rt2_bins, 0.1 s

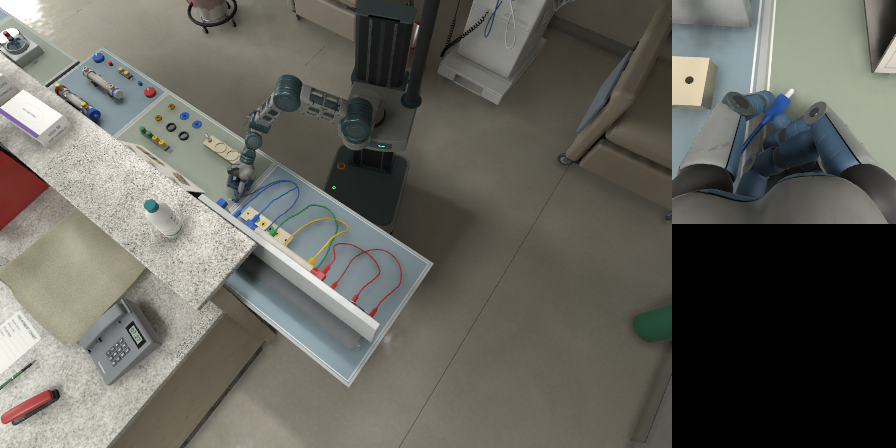R 511 -453 789, 65 -22 -73, -71 -53 -48, 5, tips 0 -28 164, -16 0 125, 0 -4 145, 23 0 95. Base. Camera 1149 227 2247, -39 -14 -91, -29 96 -3

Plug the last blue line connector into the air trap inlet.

0 128 128 131 128 128 128 255 128 128 128 128 128 128 128 128 128 128 128 128 128 128 128
